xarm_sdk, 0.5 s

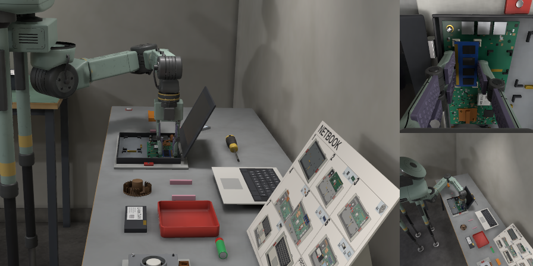R 573 -127 37, 0 0 -100, -100 0 0, 29. Base. Camera 486 -1881 592, 10 96 -28, 99 -9 4
arm.set_servo_cartesian([572.8, -127.5, 36.7, -179.8, 0.0, -89.8])
arm.set_gripper_position(206)
base.move(0.0, 0.0, 0.0)

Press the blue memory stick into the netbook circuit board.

arm.set_servo_cartesian([573.1, -126.5, 26.0, -179.9, 0.1, -89.7])
arm.set_gripper_position(166)
base.move(0.1, 0.1, 0.0)
